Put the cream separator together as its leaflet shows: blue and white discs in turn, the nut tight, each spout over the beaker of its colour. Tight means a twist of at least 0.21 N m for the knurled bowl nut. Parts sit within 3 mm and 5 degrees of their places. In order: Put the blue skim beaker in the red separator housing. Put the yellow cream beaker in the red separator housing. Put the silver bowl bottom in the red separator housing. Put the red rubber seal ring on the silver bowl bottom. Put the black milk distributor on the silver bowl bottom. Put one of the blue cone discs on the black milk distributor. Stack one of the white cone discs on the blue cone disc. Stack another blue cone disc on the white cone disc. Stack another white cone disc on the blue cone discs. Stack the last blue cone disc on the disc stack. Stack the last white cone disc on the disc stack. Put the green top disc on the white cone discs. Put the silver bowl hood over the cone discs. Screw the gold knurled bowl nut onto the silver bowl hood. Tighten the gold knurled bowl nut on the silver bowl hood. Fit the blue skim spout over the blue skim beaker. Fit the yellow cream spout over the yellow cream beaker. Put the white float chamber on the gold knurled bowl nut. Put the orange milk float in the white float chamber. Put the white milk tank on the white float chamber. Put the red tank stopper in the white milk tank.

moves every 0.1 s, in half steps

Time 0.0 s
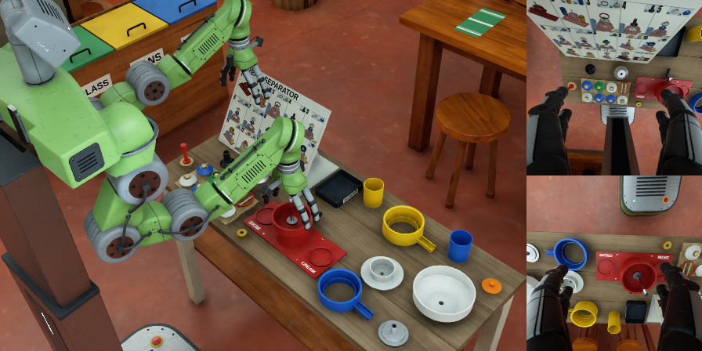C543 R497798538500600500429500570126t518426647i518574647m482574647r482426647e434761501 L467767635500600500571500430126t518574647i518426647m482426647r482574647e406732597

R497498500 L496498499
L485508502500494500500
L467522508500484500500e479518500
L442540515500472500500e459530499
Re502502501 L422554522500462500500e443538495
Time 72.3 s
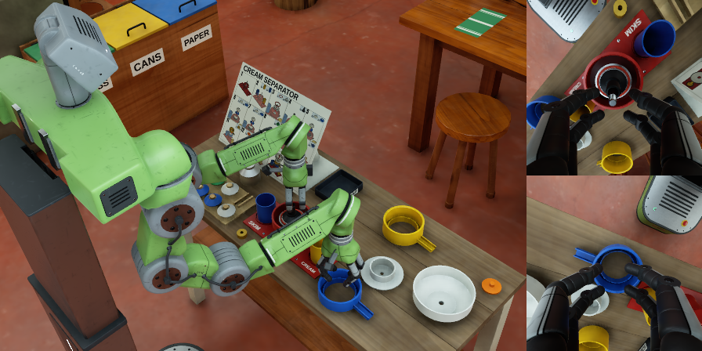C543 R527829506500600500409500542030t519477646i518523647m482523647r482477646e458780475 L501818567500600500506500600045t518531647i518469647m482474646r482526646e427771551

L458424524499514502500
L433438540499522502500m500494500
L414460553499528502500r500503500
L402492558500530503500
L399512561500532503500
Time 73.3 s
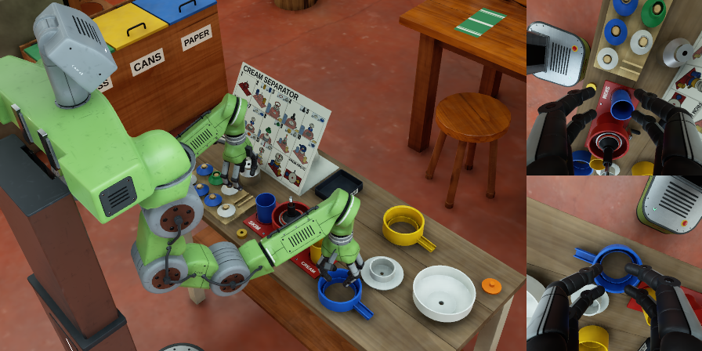C543 R527829506500600500409500542030t519477646i518523647m482523647r482477646e458780475 L459818593500600500553500585054t518535647i518465647m482466646r482535646e397776554

L413560551500528500500
L415562548502528501500
L418566545502526501500
L426566542502524501500
L437564536502520501500
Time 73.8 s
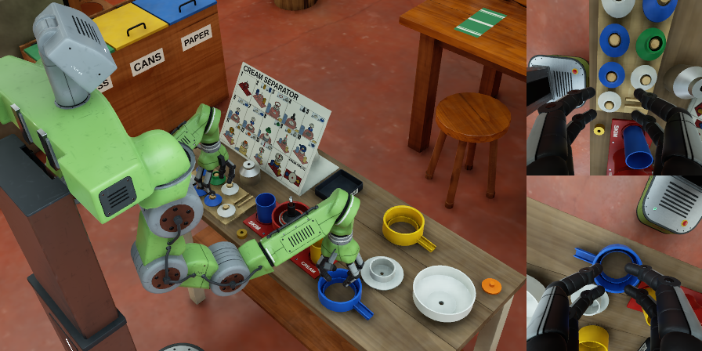C543 R527829506500600500409500542030t519477646i518523647m482523647r482477646e458780475 L439835605500600500571500570054t518535647i518465647m482466646r482535646e385782552

L458552524502514501500
L475538513
L489520504501502498500
Le497480500
L498500499
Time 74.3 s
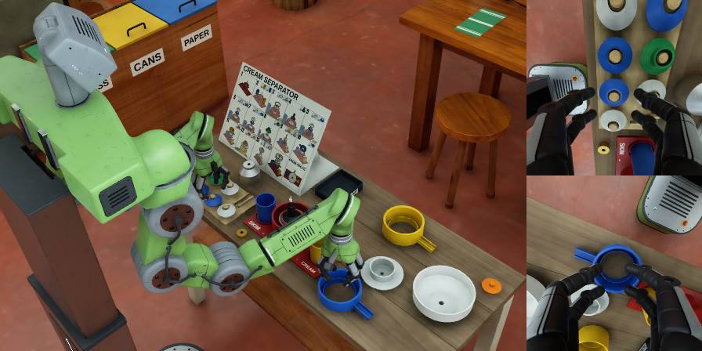C543 R527829506500600500409500542030t519477646i518523647m482523647r482477646e458780475 L434842607500600500574500567054t518535647i518465647m482466646r482535646e382785551

hold
Le503482503
Le502484501
hold
L498500499500500500500
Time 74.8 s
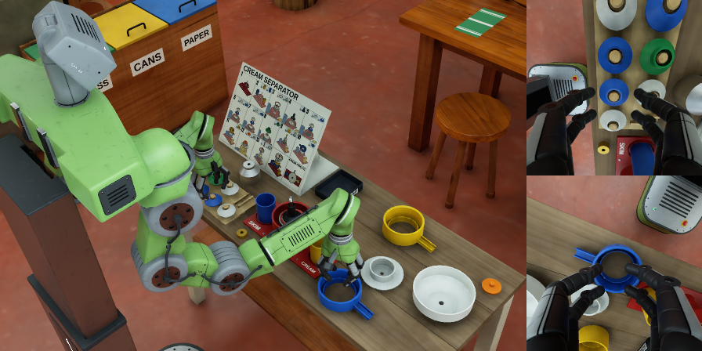C543 R527829506500600500409500542030t519477646i518523647m482523647r482477646e458779475 L434842607500600500574500567054t518535647i518465647m482466646r482535646e382782551

L498500499
hold
hold
hold
L500500497
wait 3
Re503508503 L498516499e502516501
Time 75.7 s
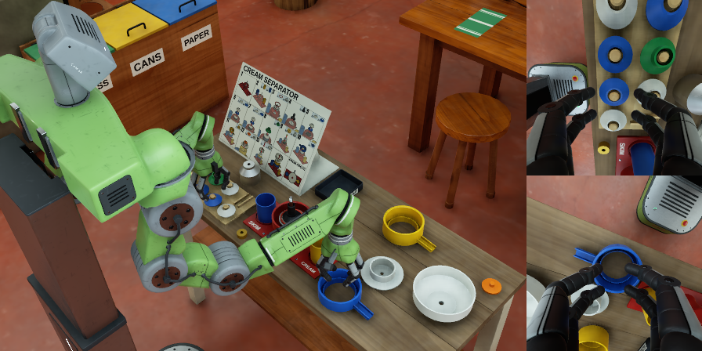C543 R527829506500600500409500542030t519477646i518523647m482523647r482477646e458779475 L434842607500600500574500567054t518535647i518465647m482466646r482535646e382782551

L498534499
L500544497
L500538500
L497532497
L497520497
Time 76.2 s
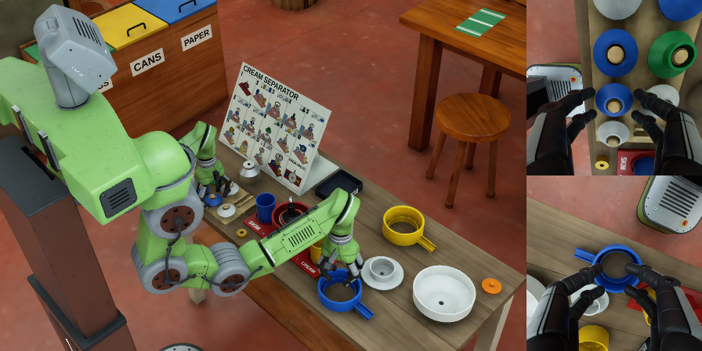C543 R527829506500600500409500542030t519477646i518523647m482523647r482477646e458780475 L434851607499600500574500567054t518535647i518465647m482466646r482535646e382786551

L498508499
hold
hold
hold
L500502500t500494499i500506499m500505500r500495500
hold
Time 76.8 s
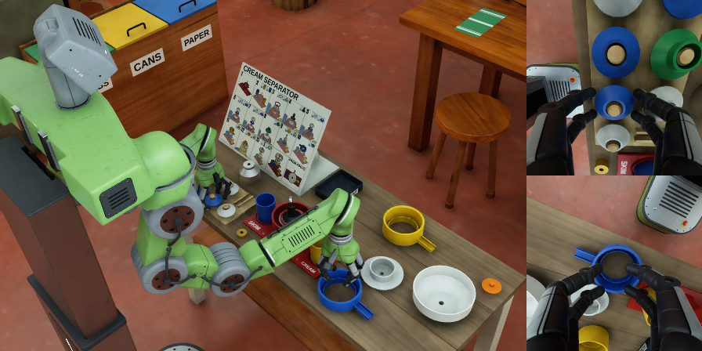C543 R527829506500600500409500542030t519477646i518523647m482523647r482477646e458780475 L434853607500600500574500567049t518532647i518467647m482468646r482533646e382787551

Lt500495500
L498500499t500501500i500499500m500505500r500495500
Lm500499500
Lt500496499i500505499m500504499
Lt500491499i500512498m500510498r500490498
Lt500487497i500518496m500517496r500485496
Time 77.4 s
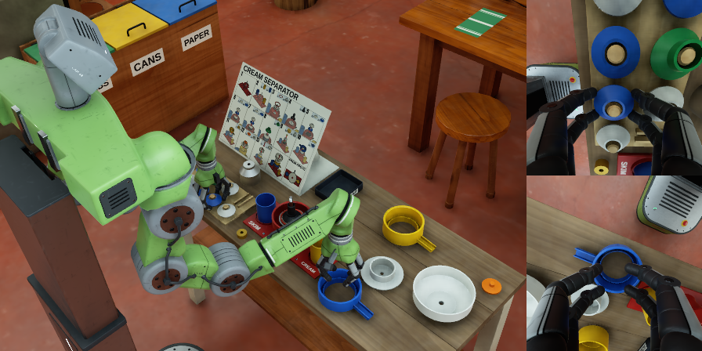C543 R527829506500600500409500542030t519477646i518523647m482523647r482477646e458780475 L435853607500600500574500567046t518531646i518468646m482470646r482529646e382787551

Li500518496m500517496r500484495
L498496499t500488497m500515496
L498486499
L498472499r500486496
L503458497
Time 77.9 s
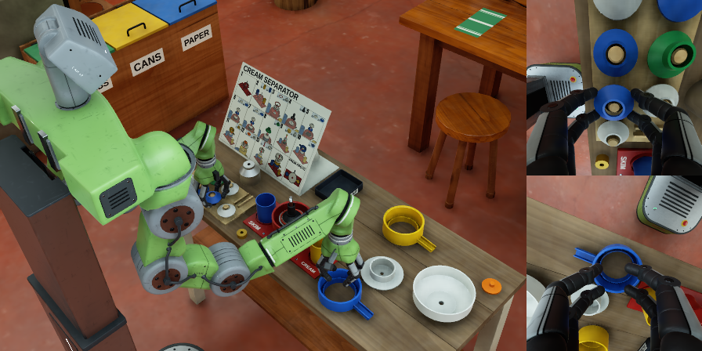C543 R527829506500600500409500542030t519477646i518523647m482523647r482477646e458780475 L434850607500600500574500567045t519530646i518469646m482472646r482527646e382786550

L509448492
L528436480
L553426467
L569426454
L579432449
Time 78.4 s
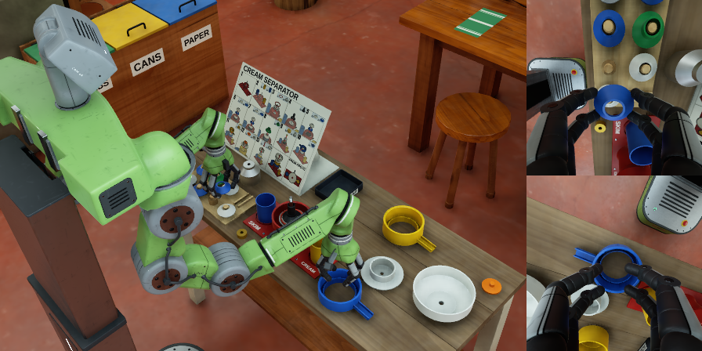C543 R527829506500600500409500542030t519477646i518523647m482523647r482477646e458780475 L446832599500600501574500567045t519530646i518469646m482472646r482527646e386782551

L581438446
L583442445
L585446444
L587448443
L587450443
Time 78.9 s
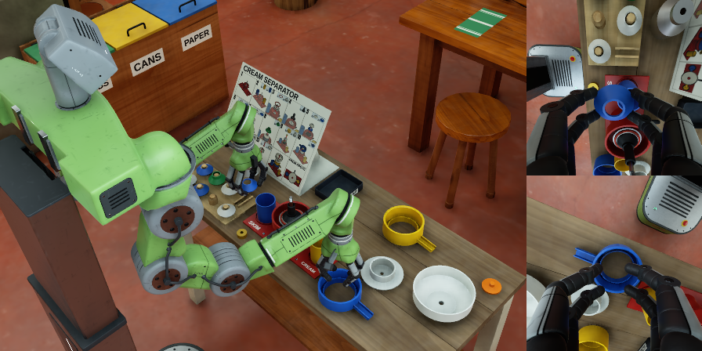C543 R527829506500600500409500542030t519477646i518523647m482523647r482477646e458780475 L468818585500600501574500567045t519530646i518469646m482472646r482527646e399775553

L585454442
L589458440
L589462440
L584470443
L575482451
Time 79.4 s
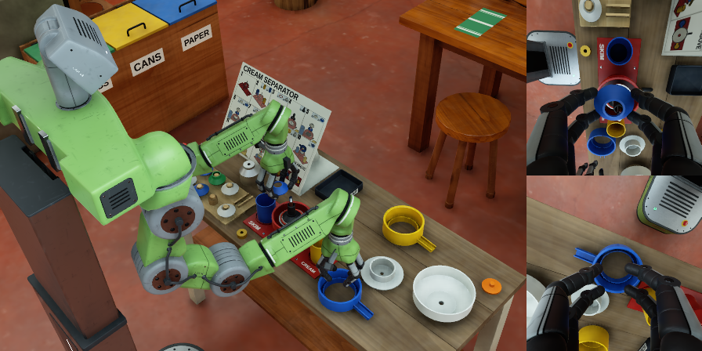C543 R527829506500600500409500542030t519477646i518523647m482523647r482477646e458780475 L489810572499600500574500567045t519530646i518469646m482472646r482527646e418766552

L554498465
L532510478
L512510489
hold
hold
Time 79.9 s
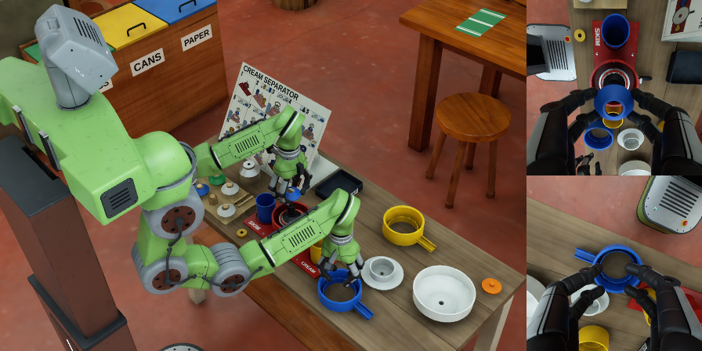C543 R527829506500600500409500542030t519477646i518523647m482523647r482477646e458780475 L498811566500600500574500567045t519530646i518469646m482472646r482527646e424765551

hold
hold
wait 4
L496498502
hold
L496498502
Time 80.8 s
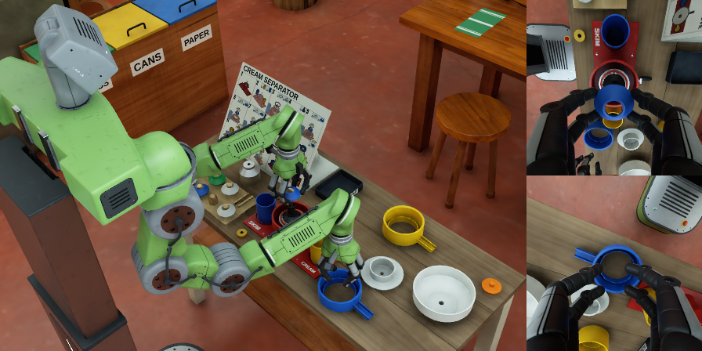C543 R527829506500600500409500542030t519477646i518523647m482523647r482477646e458780475 L498811567500600500574500567045t519530646i518469646m482472646r482527646e424765551

hold
hold
L498514499i501518496m501514497r501487497
L498530499
L498544499
L498546499
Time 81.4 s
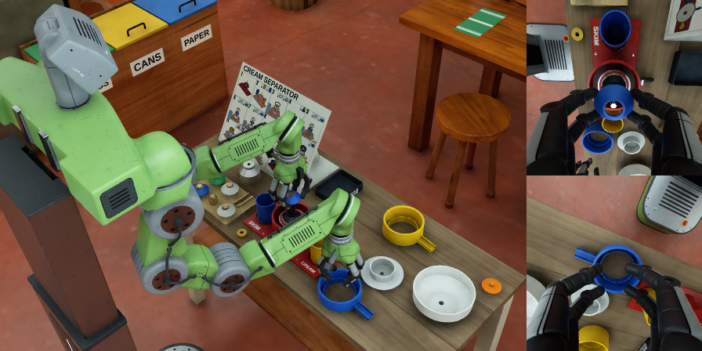C543 R527829506500600500409500542030t519477646i518523647m482523647r482477646e458780475 L498815567500600500574500567045t519530646i518469646m482472646r482527646e424768551

L497544500
L497536500
L497528500
L496524499
L497528500
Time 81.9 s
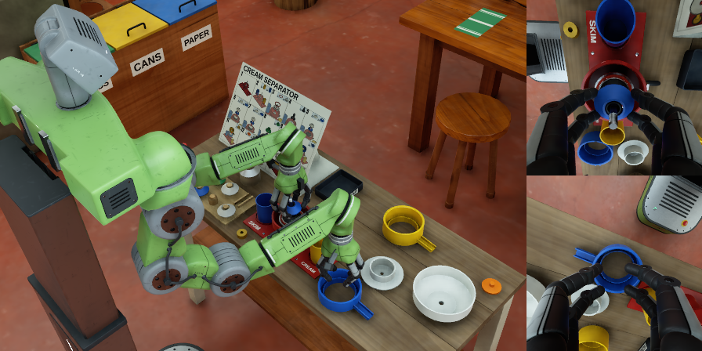C543 R527829506500600500409500542030t519477646i518523647m482523647r482477646e458780475 L498825566500600500574500567045t519530646i518469646m482472646r482527646e423771550

L497534500
L497530500
L496522499
hold
L497502500
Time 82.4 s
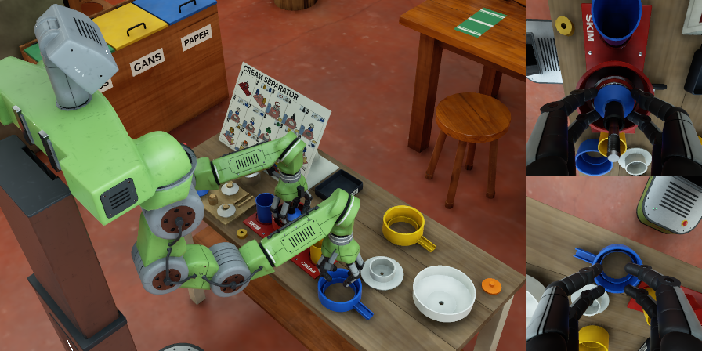C543 R527829506500600500409500542030t519477646i518523647m482523647r482477646e458780475 L498832566500600500574500567045t519530646i518469646m482472646r482527646e423774550

Lt499488497i501518495m501514496r501487497
hold
Lt499491498i501514497m501511498r501490498
Lt500497499i500505499m500504499r500497499
L497500500t501500500i500499500m500499500r500501500
Lt500501500i500499500m500499500r500501500
Lt500501500i500498500m500498500r500501500
Lt500502500i500498500m500498500r500502500
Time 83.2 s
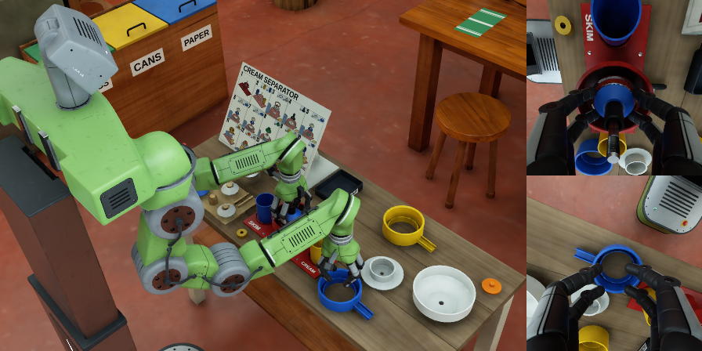C543 R527829506500600500409500542030t519477646i518523647m482523647r482477646e458780475 L498832566500600500574500567049t519532647i518467646m482470646r482529646e423774550

L497494500t500503500i500497500m500496500r500503500
L497478500t500503500r500504500
L496460502t500501500i500499500
L490444505500494500500m500498500r500503500
L480436511500484500500m500498500
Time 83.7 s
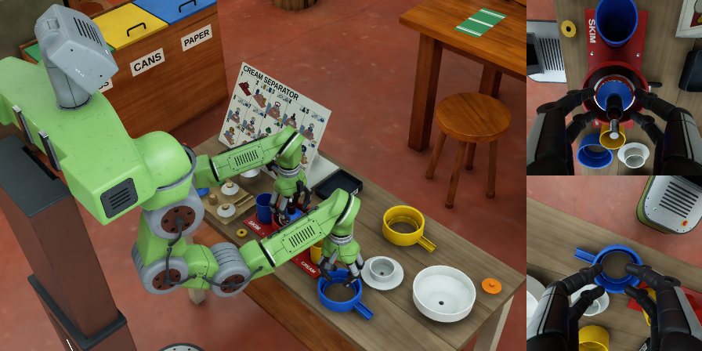C543 R527829506500600500409500542030t519477646i518523647m482523647r482477646e458780475 L498827567500600500574500567054t519535647i518465646m482467646r482533646e422772550

L456444523500466500500
L433462534500448500500
L415486546499434502500
L408504550500426503500
L406520550500424503500
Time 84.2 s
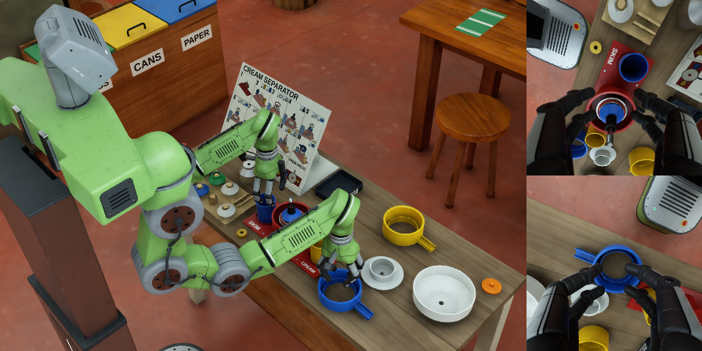C543 R527829506500600500409500542030t519477646i518523647m482523647r482477646e458780475 L481818576501600500536499593054t519535647i518465646m482465646r482534646e410776552

L406530550500426503500t499500500
L408540550500428503500
L411546547500428503500
L414552544499430502500
L418556543499434502500
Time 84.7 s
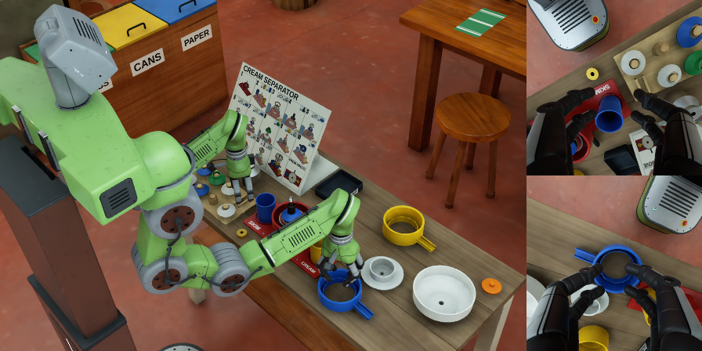C543 R527829506500600500409500542030t519477646i518523647m482523647r482477646e458780475 L459828588501600500473500596054t518535647i518465646m482465646r482534646e393785552

L427558538502444501500
L442554529502454501500
L463546518502470501500
L478534510502482501500
L490520505
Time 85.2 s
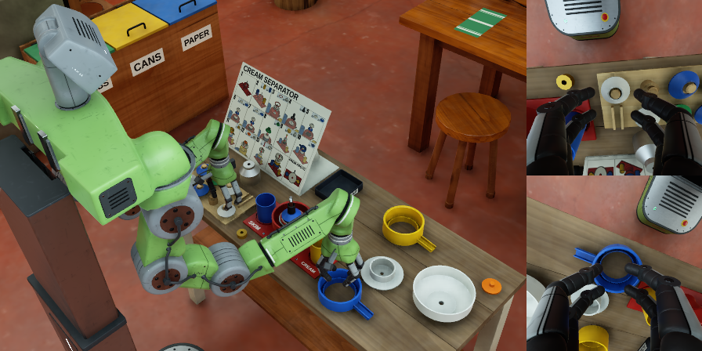C543 R527829506500600500409500542030t519477646i518523647m482523647r482477646e458780475 L446841595500600500441500580054t518535647i518465646m482465646r482534646e385791549

hold
hold
hold
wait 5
L500500497
hold
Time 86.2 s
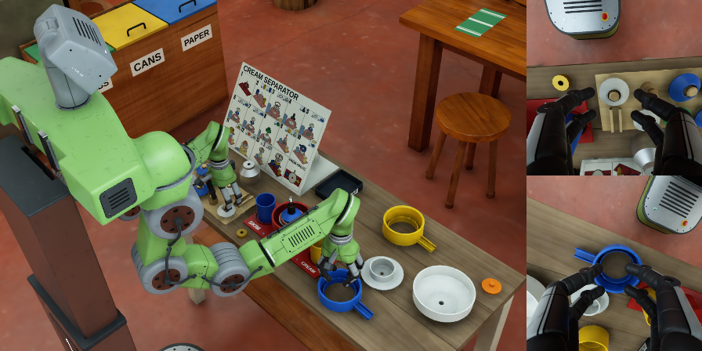C543 R527829506500600500409500542030t519477646i518523647m482523647r482477646e458780475 L446842595499600500440499580054t518535647i518465646m482465646r482534646e385791549

hold
hold
L498516499498500499500
L498534499
L497542497
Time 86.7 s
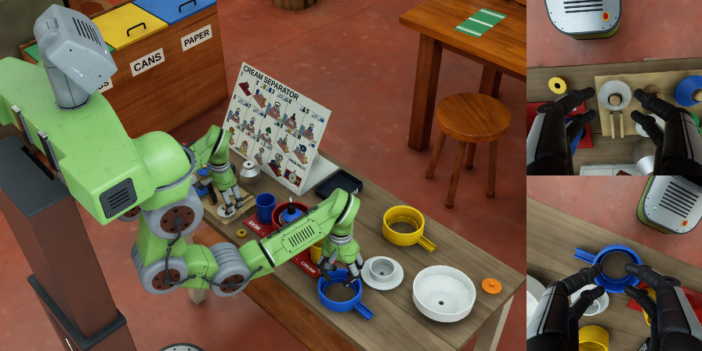C543 R527829506500600500409500542030t519477646i518523647m482523647r482477646e458780475 L446846594500600499440500580054t518535647i518465646m482465646r482534646e385792549

L498540499
L498532499
L497522500
hold
hold
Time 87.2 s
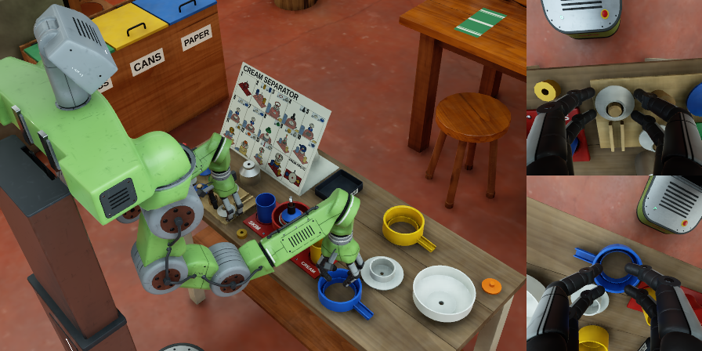C543 R527829506500600500409500542030t519477646i518523647m482523647r482477646e458780475 L446853595500600500440500580054t518535647i518465646m482465646r482534646e384793549

L498498499
hold
Lt500497500i500502500m500502500r500498500
L498500499t500495500i500505500m500505500r500496500
L498502499
Lt500495500i500505500m500504500r500496500
Lt501500500i500505500m500499500r500496500
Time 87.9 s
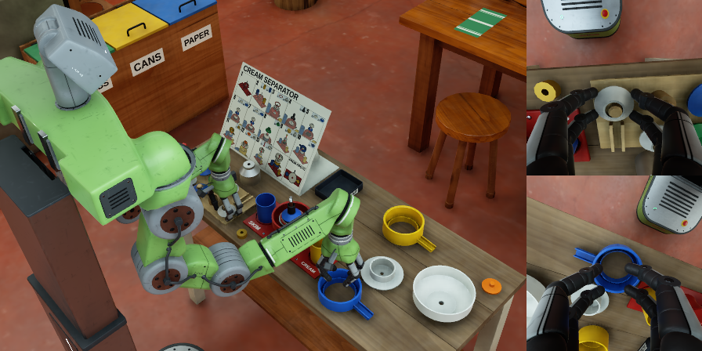C543 R527829506500600500409500542030t519477646i518523647m482523647r482477646e458780475 L446853594500600500440500580045t518530647i518469647m482469646r482531646e384794549

Lt500499500i500501500m500500501r500500501
Lt500495499i500506499m500507499r500494499
L499500502t500490498i500512497m500514497r500487497
Lt500487496i500517495m500518495r500483495
Lt500488497r500484496
L498496499i500516496m500516496
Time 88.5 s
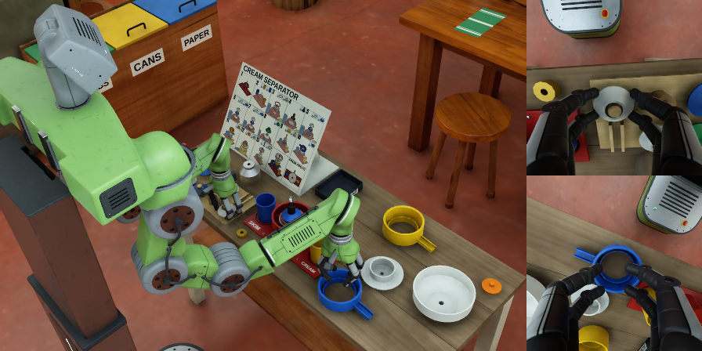C543 R527829506500600500409500542030t519477646i518523647m482523647r482477646e458780475 L446853595500600500440500580041t519528646i518471646m482470646r482529646e384794549

L498486499
L498474499501500498500
L498462499
L500454497
L515442492
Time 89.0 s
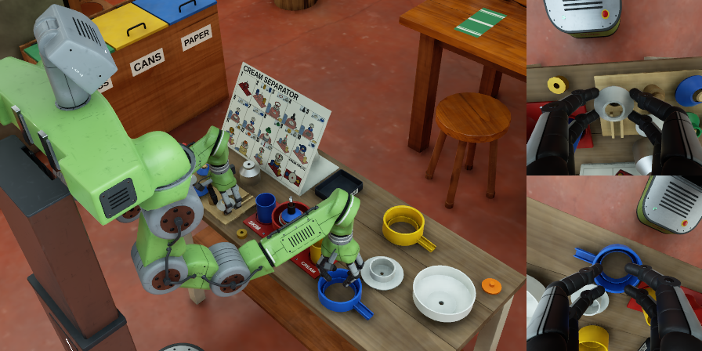C543 R527829506500600500409500542030t519477646i518523647m482523647r482477646e458780475 L446844594501600500440500580041t519528646i518471646m482470646r482529646e384793548

L531432482
L551426472
L563424464
L571424461
L574428458
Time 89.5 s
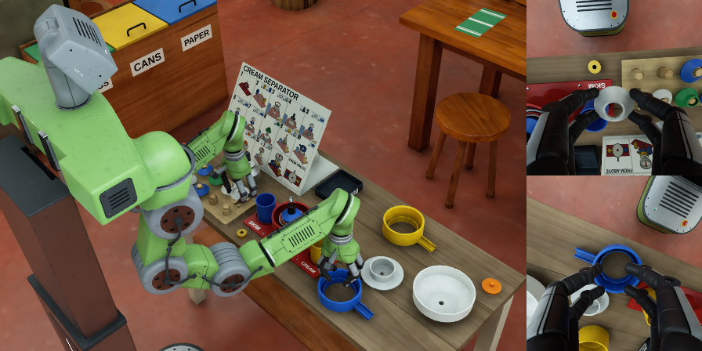C543 R527829506500600500409500542030t519477646i518523647m482523647r482477646e458780475 L461826586501600501440500580041t519528646i518471646m482470646r482528646e394787551

L576430458
L578434456
L579438455
L580442453
L582450455
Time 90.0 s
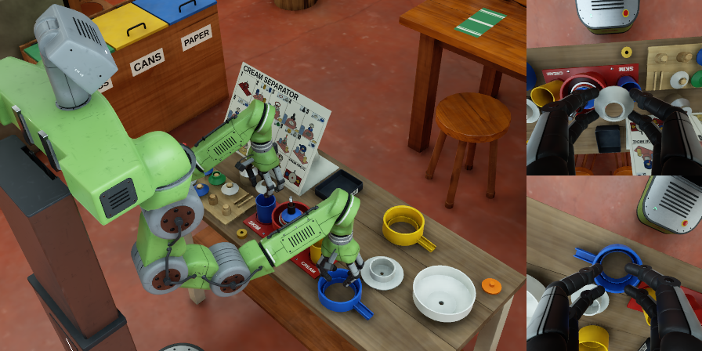C543 R527829506500600500409500542030t519477646i518523647m482523647r482477646e458780475 L482810575500600500440500580041t519528646i518471646m482470646r482528646e411776553

L583458453
L574480458
L559500466
L534518479
L514526491
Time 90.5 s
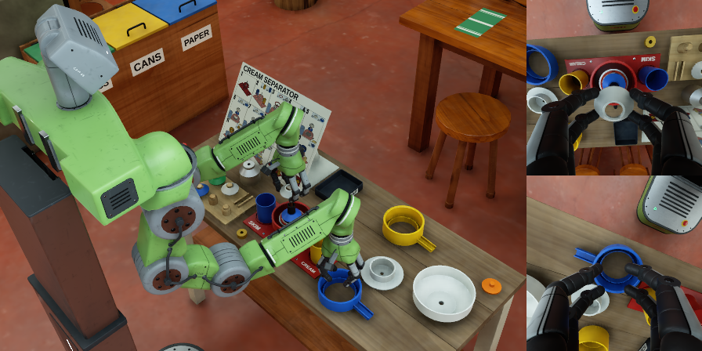C543 R528829506500600500409500542030t519477646i518523647m482523647r482477646e458780475 L498809566500600500440500580041t519528646i518471646m482470646r482528646e426770551

L501520498
Le493472499
hold
hold
L497500500
Le496466499
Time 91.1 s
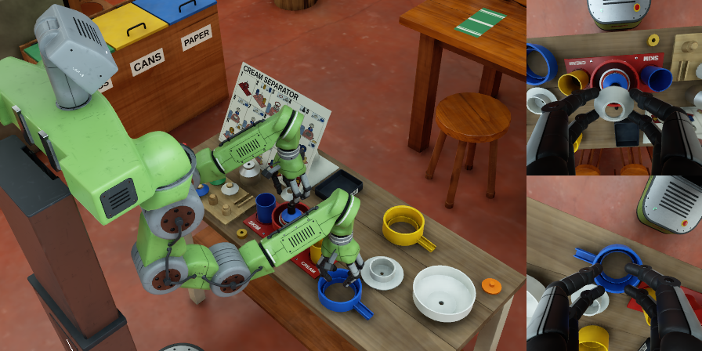C543 R527829506500600500409500542030t519477646i518523647m482523647r482477646e458780475 L498811566501600500440500580041t519528646i518471646m482470646r482528646e426772551

Le496464499
Le496464499
Le496464499
Le496464499
Li501516496m501516496r501485496e496464499
Li501516496m501516496r501485496e496464499
L496498502i501516496m501516496r501485496
Li501516496m501516496r501485496e494464500
Li501516496m501516496r501485496
Li501516496m501516496r501485496e496464499
Li502516496m501516496r502485496e496464499
Li502516496m502516496r502485496e496464499
Lt499489497i502516496m502516496r502485496
Li502516496m502516496r502485496
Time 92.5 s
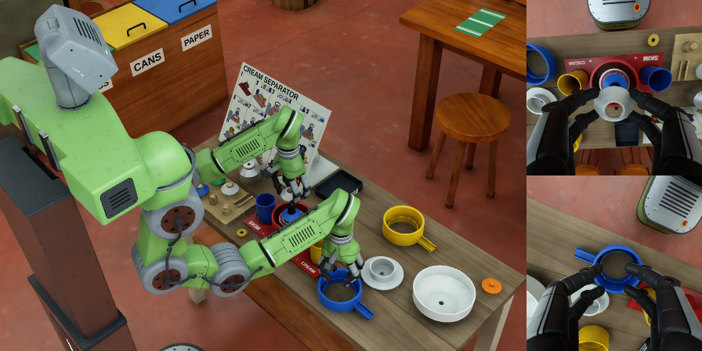C543 R527829506500600500409500542030t519477646i518523647m482523647r482477646e458780475 L498811567501600500440500580041t519528646i518471646m482470646r482528646e426772551

L497506500i502516496m502516496r502485496
L496520499i502516496m502516496r502485496
L496534499i502515496m502516496r502485496
L496542499i502515496m502516496r502485496
L497544500i502516496m502516496r502485496
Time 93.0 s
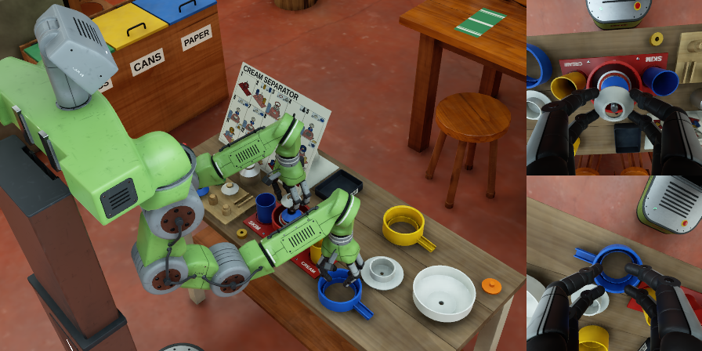C543 R527829506500600500409500542030t519477646i518523647m482523647r482477646e458780475 L498817566500600500440500580041t518528646i518471646m482470646r482528646e425775551

L497540500i502516496m502516496r502485496
L497532500i502515496m502516496r502485496
L497524500i502515496m502516496r502485496
L497524500i502515496m502516496r502485496
L497528500i502516496m502516496r502485496
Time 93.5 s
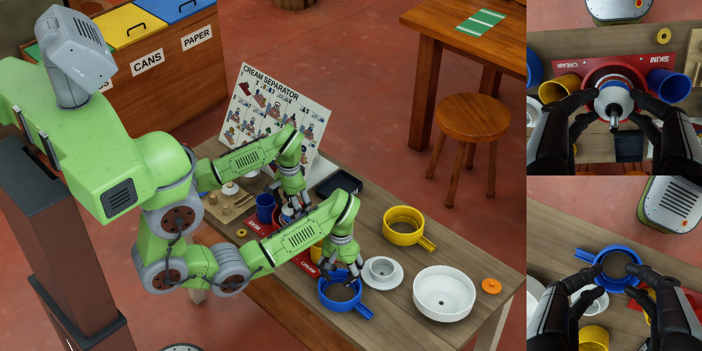C543 R527829506500600500409500542030t519477646i518523647m482523647r482477646e458780475 L498826567500600500440500580041t518528646i518471646m482470646r482528646e423778551

L497528500i502516496m502516496r502485496
L497522500i502515496m502516496r502485496
L497514500i502515496m502516496r502485496
L496506499i502515496m502516496r502485496
Li502515496m502516496r502485496
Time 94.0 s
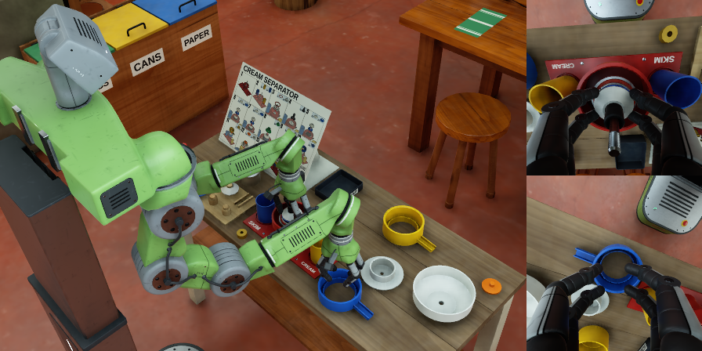C543 R527829506500600500409500542030t519477646i518523647m482523647r482477646e458780475 L498831567500600500440500580041t518528646i518471646m482470646r482528646e423779550

Li502515496m502516496r502485496
Li502515496m502516496r502485496
Lt500495499i501508499m501508499r501492499
L497500500t500501500i500501500m500501500r500499500
Li500499500m500499500r500501500
L497500500t500501500i500499500m500498500r500501500
Lt500502500i500498500m500498500r500502500
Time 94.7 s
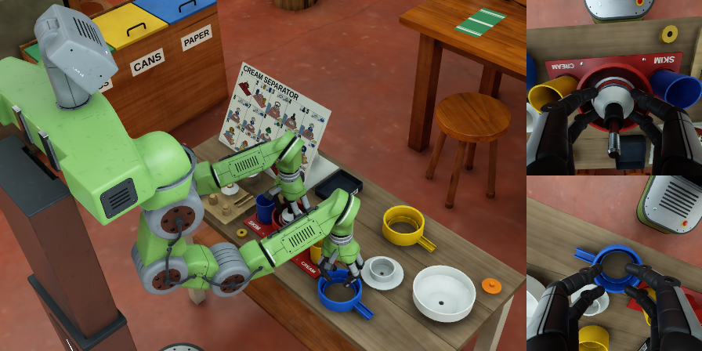C543 R527829506500600500409500542030t519477646i518523647m482523647r482477646e458780475 L497831566501600500440500580045t519530646i518469646m482468646r482530646e422779550

Lt500503500i500498500m500497500r500502500
L497486500t500504500i500496500m500497500r500504500
L497466500i500497500m500498500r500503500
L499440502500500500500
L499418502
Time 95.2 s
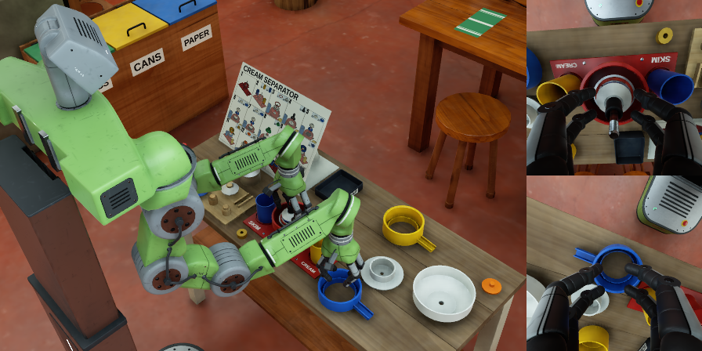C543 R527829506500600500409500542030t519477646i518523647m482523647r482477646e458780475 L497825566501600500440500580052t519534646i518466646m482466646r482534646e423778551

L493410505500504503500
L482416511500508503500
L461434527499520502500r500501500
L434458546500536500500
L413484560499548502500
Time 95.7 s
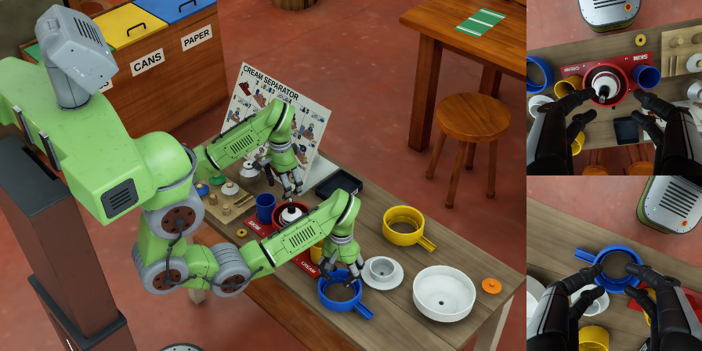C543 R528829506500600500409500542030t519477646i518523647m482523647r482477646e458780475 L491807572501600500452500588053t519534646i518466646m482466646r482535646e420772553

L403504566500552503500
L401518568500554503500
L404528568500554503500
L406534569500554503500
L405538566502554501500
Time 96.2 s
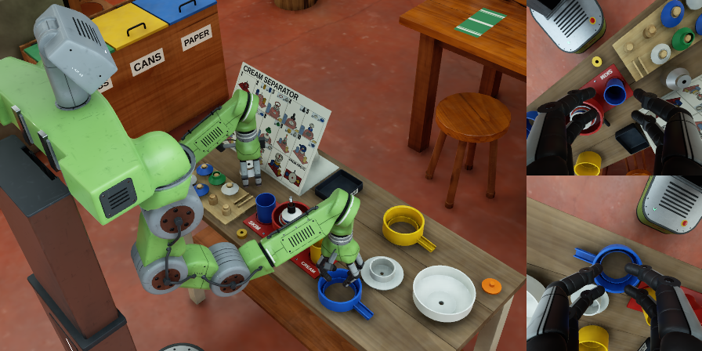C543 R527829506500600500409500542030t519477646i518523647m482523647r482477646e458780475 L467811588501600500496500600053t519534646i518466646m482466646r482535646e402774555

L407542565502552501500
L408544563500550500500
L408548563500550500500
L411550563502550501500
L413552560502548501500
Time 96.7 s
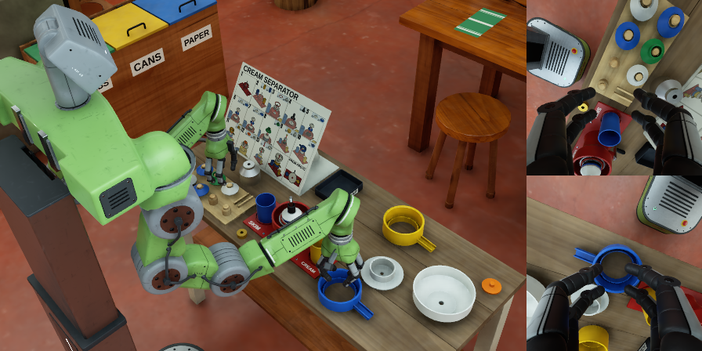C543 R527829506500600500409500542030t519477646i518523647m482523647r482477646e458780475 L444823605501600499541500591053t519534646i518466646m482466646r482535646e389779555

L415556558502548501500
L420558555502544501500
L428558549503540500500
L443552538503532500500
L463544524502520501500
